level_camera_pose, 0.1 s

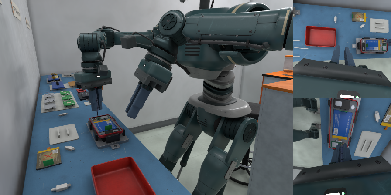R -174 209 621, 1 100 0, -66 1 -75, 9. L -37 155 424, -49 87 -11, -25 -1 97, 16. Base. Camera 290, -1 28 96, 100 2 0
R457552405501600500434501425009 L491539356451587489475499597016 B500500500

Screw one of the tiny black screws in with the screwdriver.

R457552405501600501408501460000
